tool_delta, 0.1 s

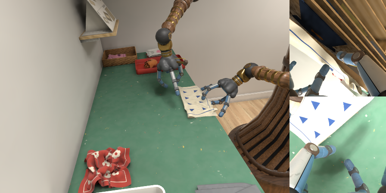R 107 546 1002, 14 99 1, -99 14 -8, 37, tips 0 -20 179, 140 0 161, 0 37 179, -141 0 161. L 310 663 948, -79 61 -7, 61 79 5, 35, tips 0 10 179, 139 0 161, 0 -45 179, -140 0 160. Base. Camera 644, -5 52 85, 99 10 0

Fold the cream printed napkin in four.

R500500500500500500501t500500500i500500499m500500500r500500500 L499493506500500500500i501500499m500501500r501500500 B500500500
